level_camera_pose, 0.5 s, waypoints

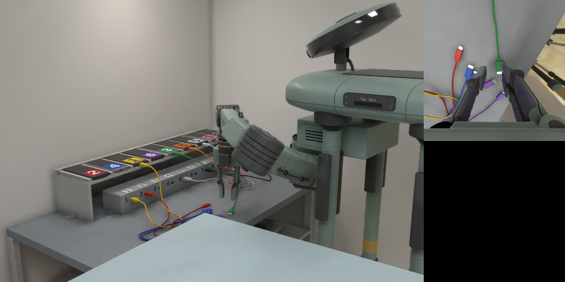R 44 504 1394, 0 100 0, 95 0 -31, 29. Base. Camera 570, 0 23 97, 100 2 0
R511626598500600500595500469029 B500500500

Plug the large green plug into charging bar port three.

R514630598500600500597500477029
